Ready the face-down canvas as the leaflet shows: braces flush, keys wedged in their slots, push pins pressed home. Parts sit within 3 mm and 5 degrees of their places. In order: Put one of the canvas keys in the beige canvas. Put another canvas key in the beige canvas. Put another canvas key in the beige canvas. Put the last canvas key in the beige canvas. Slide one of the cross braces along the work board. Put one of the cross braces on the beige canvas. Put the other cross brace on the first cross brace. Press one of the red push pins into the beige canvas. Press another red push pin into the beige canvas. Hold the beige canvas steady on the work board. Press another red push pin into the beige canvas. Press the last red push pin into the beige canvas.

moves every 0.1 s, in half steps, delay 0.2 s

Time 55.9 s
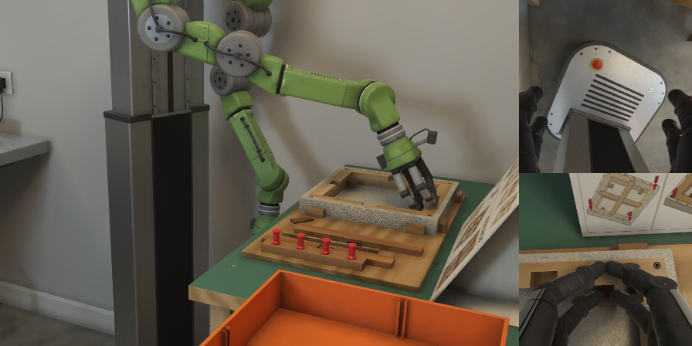C517 R594612572547585477456500410000t518494646i518507646m482513647r482490647e490536591 L507689651493598484472482406126t518574647i518426647m482426647r482574647e482562690

hold
Rt500501499i500498499m500494498r500505498
R496498498t500497500i500502500m500498499r500501499
Rt500492500i500507500m500502499r500496499
R496500498t500492501i500508501m500503500r500494500
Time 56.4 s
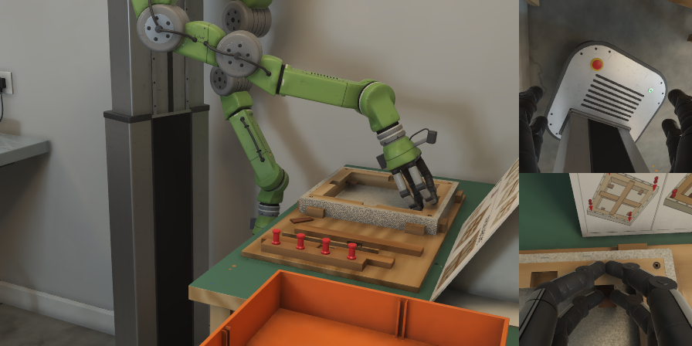C517 R594612572548585477456500410000t518493646i518507646m482512647r482490647e490536591 L507689651493598484473482406126t518574647i518426647m482426647r482574647e482562690

hold
Rm500502500
Rt500499500
Ri500501500
hold
R497490499t500498500i500502500m500502500r500498500
R496480501i500502500
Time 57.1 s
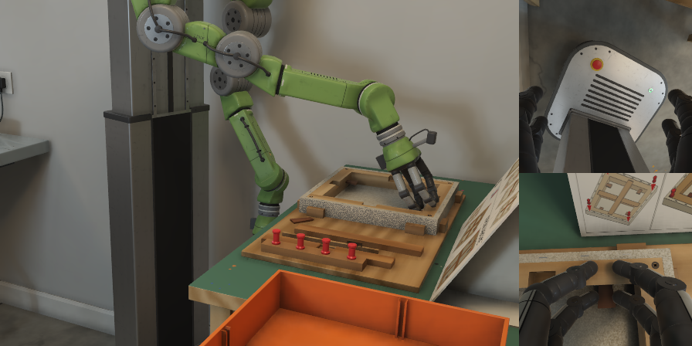C517 R593612572548585477456500410014t518485647i518515647m482515646r482484647e490536591 L507689651493598484472482406126t518574647i518426647m482426647r482574647e482562690

R492464503
R484450506
R466450504500494500500t500499500i500501500m500501500r500499500
R434466499500480500500
R407484491500468500500
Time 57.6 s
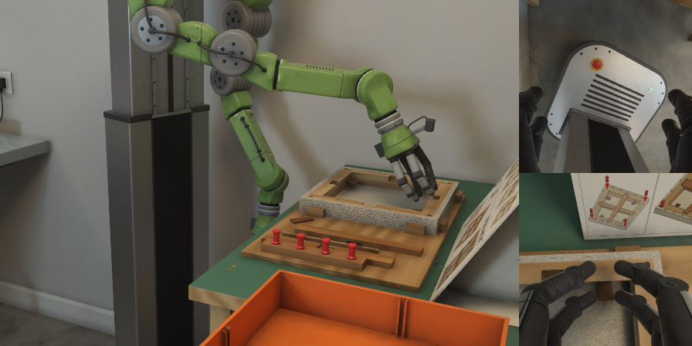C517 R590603572548585477458500409018t518483647i518517647m482517647r482483647e484536592 L507689651493598483472482406126t518574647i518426647m482426647r482574647e482562690

R390494487500462500500
R383498487500460500500
R381500488500458500500
R381502488501456502500
R384502489501458502500e409506515
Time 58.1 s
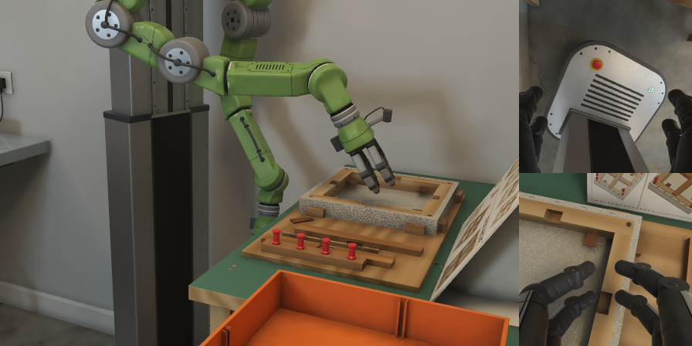C517 R566601571553584492485500401020t518482647i518518647m482518647r482482647e460540591 L507689650493598483473482406126t518574647i518426647m482426647r482574647e482562690

R387502489500458500500e420504520
R392506491500460500500
R407514490500466500500
R425524493501472502500
R446534495501480502500
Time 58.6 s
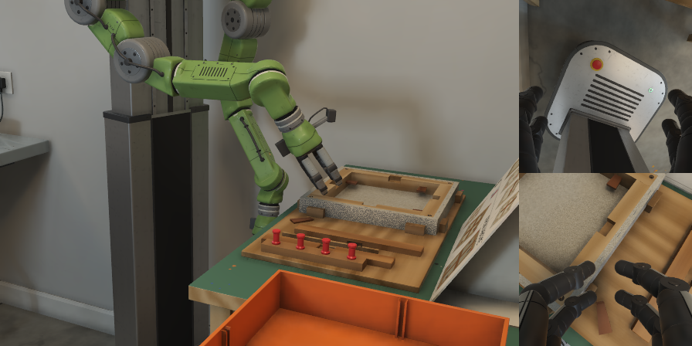C517 R534602568552584513525500403020t518482647i518518647m482518647r482482647e434541597 L507689651493598483472482406126t518574647i518426647m482426647r482574647e482562690

R466546496501488502500
R483540500498494501500
R494520499498498501500
hold
hold
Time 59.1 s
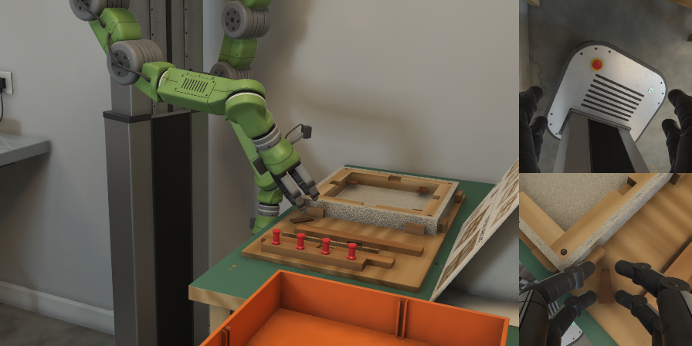C517 R526610568550585518535500406020t518482647i518518647m482518647r482482647e432543599 L507689651493598484472482406126t518574647i518426647m482426647r482574647e482562690

R498500501
R500508500
R500522500500498500500
R500530500
R500530500
R502520499
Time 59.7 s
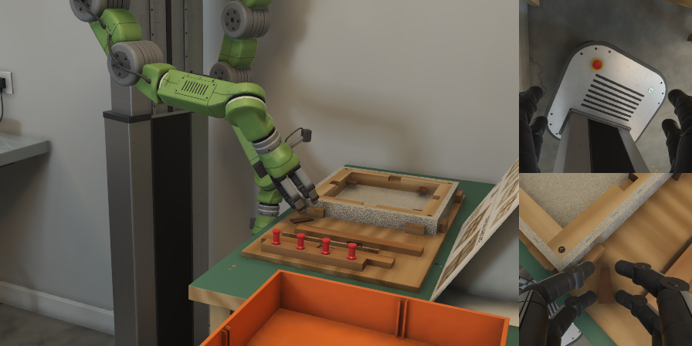C517 R526613568550585519535500407020t518482647i518518647m482518647r482482647e433544598 L507689651493598484472482406126t518574647i518426647m482426647r482574647e482562690

R500510500
hold
hold
Rt500504500i500496500m500497500r500503500
Rt500506500i500494500m500495500r500505500
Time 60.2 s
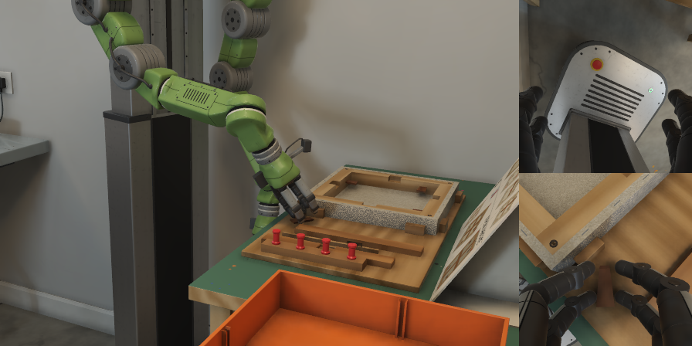C517 R526617568550585519536500407020t518482647i518518647m482518647r482482647e434545598 L507689651493598484472482406126t518574647i518426647m482426647r482574647e482562690

Rt500506500r500505500
Rt500506500i500494500m500495500r500506500
Rt500506500i500494500m500495500r500506500
Rt500506500i500494500m500495500r500506500
Rt500505500i500494500m500494500r500507500
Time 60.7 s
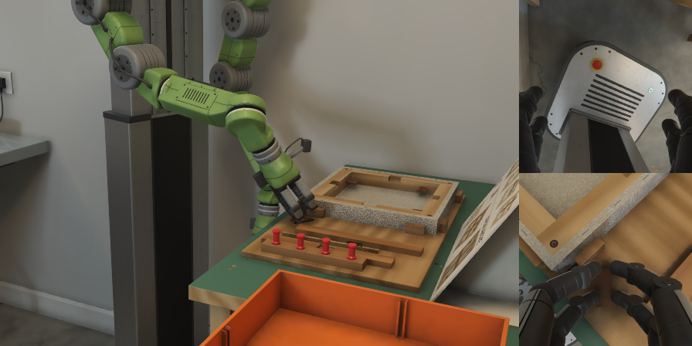C517 R526617568550585519535500407003t518491647i518510647m482512647r482488647e434545598 L507689651493598484472482406126t518574647i518426647m482426647r482574647e482562690

Rt500501499i500498499m500498499r500503499
Rt500504498i500494497m500493497r500508497
Rr500507496
Rm500493497
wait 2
R498478501
R498454501500498500500
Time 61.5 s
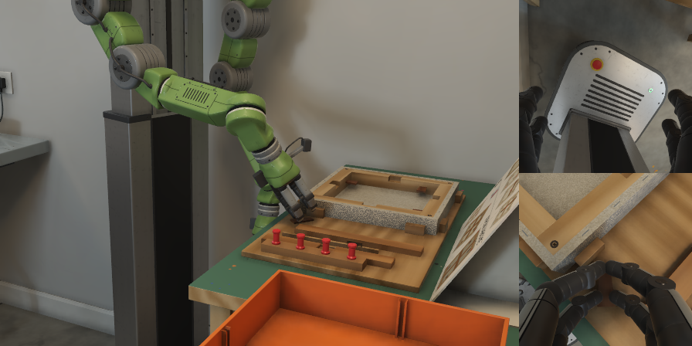C517 R526617568550585519535500406000t518494647i518507647m482511647r482489647e434545598 L507689651493598484472482406126t518574647i518426647m482426647r482574647e482562690

R503434501500496500500
R502434503500490500500
R507446507500472500500t500503498i500496498
R512468514501454502500
R517486518501438502500t500502498
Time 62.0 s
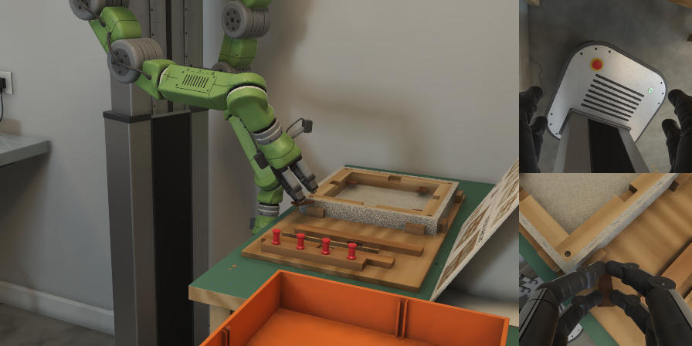C517 R526604568549585521541500409000t518494647i518507647m482511647r482489647e434541598 L507689651493598483472482406126t518574647i518426647m482426647r482574647e482562690

R518496519500428500500
R519498521502424499500
R517500522503424501500
R516500520501424502500
R516498520500424500500
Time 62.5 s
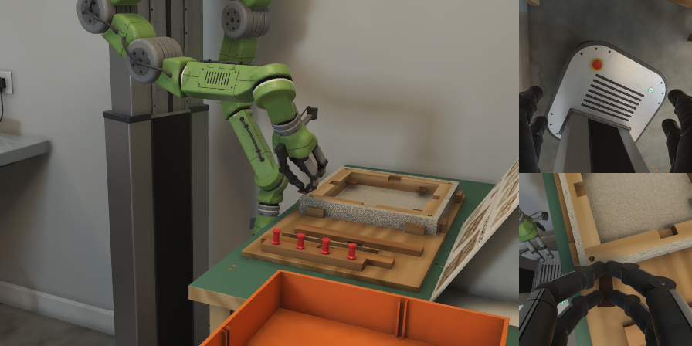C517 R530601574528585545585500448000t518494646i518507646m482511647r482489647e451540587 L507689651493598484472482406126t518574647i518426647m482426647r482574647e482562690

R516498520500426500500
R516498520500426500500
R515498519500426500500
R515498519500426500500
R515498519498426501500
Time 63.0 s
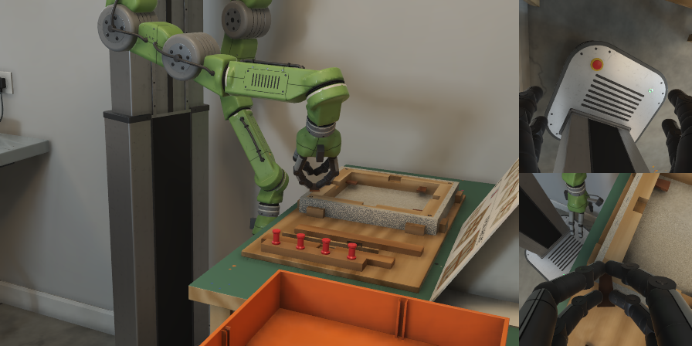C517 R533601580492584553599500514000t518494646i518507646m482511647r482489647e472535579 L507689651493598484472482405126t518574647i518426647m482426647r482574647e482562690

R517498518497424499500
R517498518499426498500e566490516 Le499500498
R514498517499426498500e559492523
R515498519499426498500e553494529 Le498502501
R517498518500426500500e550492534 Le502500499
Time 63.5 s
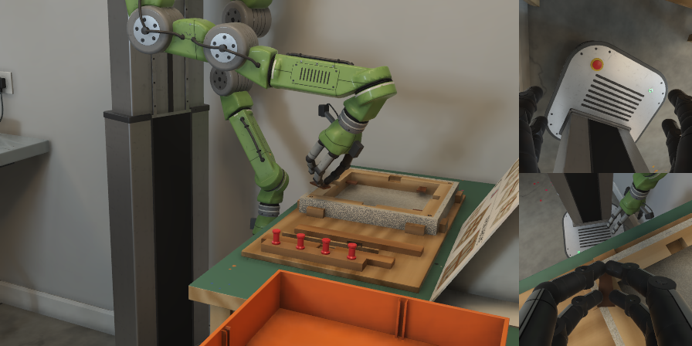C517 R537601584460584536567500574000t518494646i518507646m482511647r482489647e491531582 L507689651493598484473482405126t518574647i518426647m482426647r482574647e482562690

R517498515500426500500e543488539
R517500515499426498500e532490541 Le500502500
R518500517499426498500e520494544
R518498517499424498500e511504545 Le502498496
R516498516499424498500e501508545
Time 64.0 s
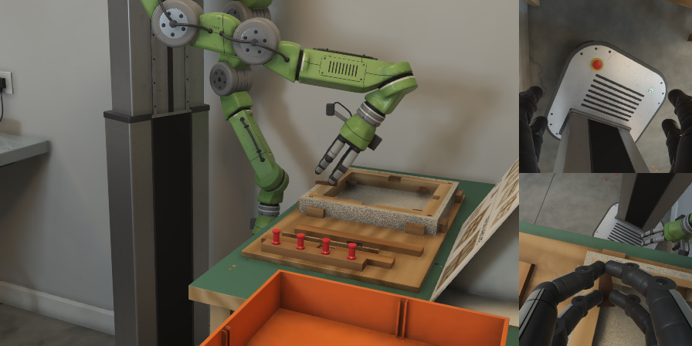C517 R542601587446584503505500600000t518494646i518507646m482511647r482489647e501528592 L507689651493598484472482406126t518574647i518426647m482426647r482574647e482562690

R518498517501426497500e490510543
R517500515500426500500
R519500514500426500500
R516506513500430500500
R514512510499440498500
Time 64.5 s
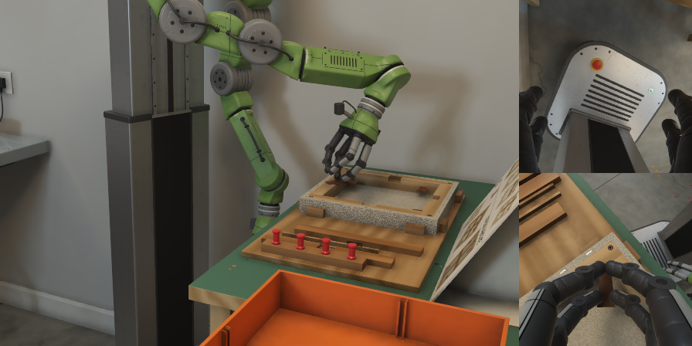C517 R548601590457584468441500580000t518494646i518507646m482511647r482489647e499533602 L507689651493598483472482406126t518574647i518426647m482426647r482574647e482562690

R509522506499452498500i500497498
R506532501500464500500t500502499
R500542493502476499500
R498546489501486497500
R496532493
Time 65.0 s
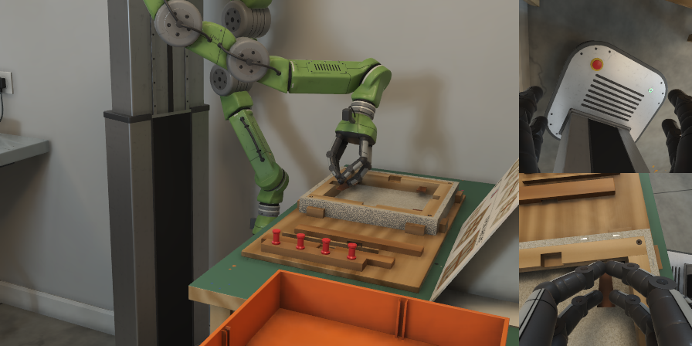C517 R551606591474584453412499548000t518494646i518507646m482511647r482489647e493541606 L507689651493598483472482406126t518574647i518426647m482426647r482574647e482562690

hold
hold
R497500499
hold
hold
R495498496500498500500
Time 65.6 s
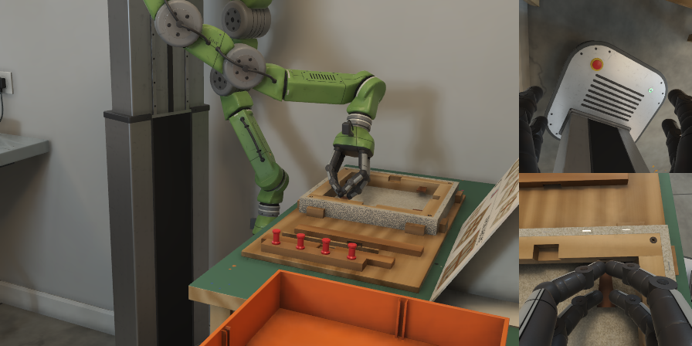C517 R551612590478585452409500543000t518494646i518507646m482511647r482489647e491544605 L507689651493598483473482406126t518574647i518426647m482426647r482574647e482562690

R494498492500496500500
R492498488
R490498485
R489498483
R488498479
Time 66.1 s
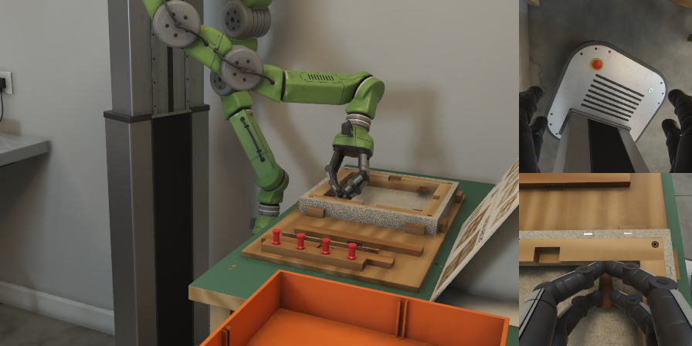C517 R551612588478585451409500541000t518494646i518507646m482511647r482489647e489546604 L507689651493598483472482406126t518574647i518426647m482426647r482574647e482562690

R487498477
R488500479
R491500487i500496499
hold
hold
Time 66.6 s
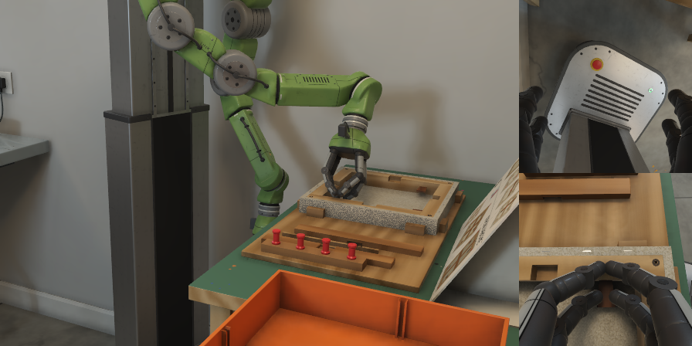C517 R548612583478585451409500541000t518494646i518507646m482511647r482489647e486548602 L507689651493598483473482406126t518574647i518426647m482426647r482574647e482562690

hold
Ri500498499m500495498r500506498
Rt500497500i500503499m500498498r500502498
Rt500492500i500508500m500503499r500497499
Rt500491501i500509501m500504500r500495500
Rm500504500r500495500
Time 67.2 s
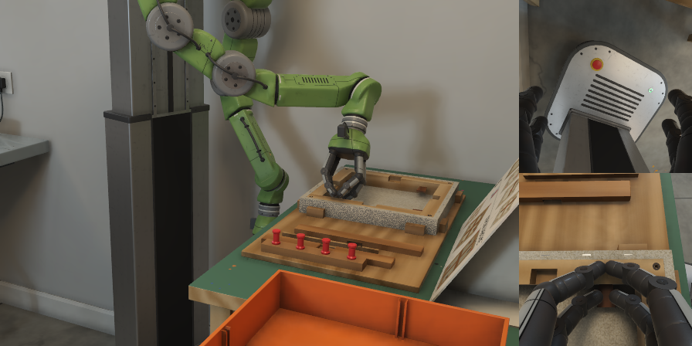C517 R548612583478585451409500541000t518492646i518508646m482511647r482489647e486548602 L507689651493598483472482406126t518574647i518426647m482426647r482574647e482562690

Rr500497500
hold
hold
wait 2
R499486503t500498500i500502500m500502500r500498500
R501470504
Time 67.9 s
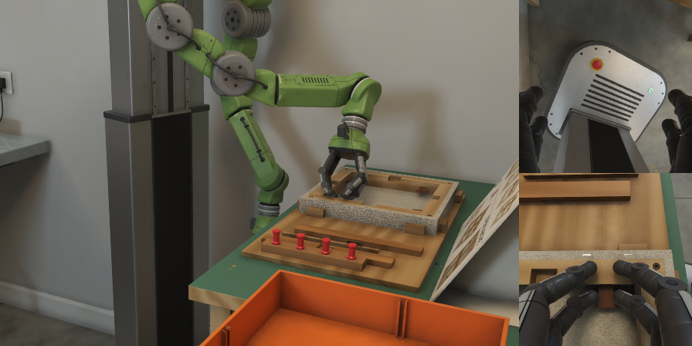C517 R548612583478585451409500541016t518484647i518516647m482515646r482484646e486548602 L507689651493598483472482406126t518574647i518426647m482426647r482574647e482562690

R504452509
R504446509500504500500t500498500i500502500m500503500r500497500
R497458495500526500500t500493500i500507500m500507500r500493500
R492480477501552502500
R491492465501568502500
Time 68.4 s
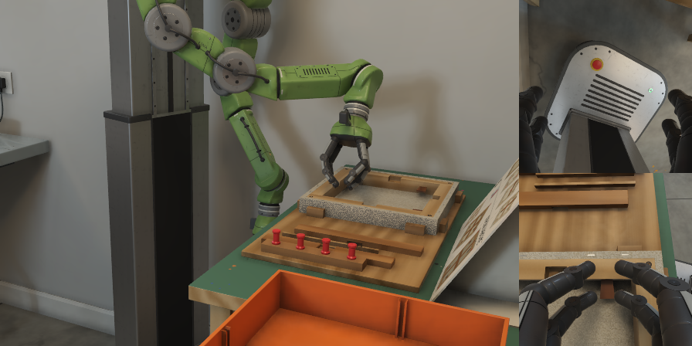C517 R549602585477585452410501543021t518481647i518518647m482518646r482481646e488544602 L507689651493598483472482406126t518574647i518426647m482426647r482574647e482562690

R490498461500572500500
R489498462502574499500m500501500
R488498465502574499500
R492498467501574497500
R492498467499572498500e529462447
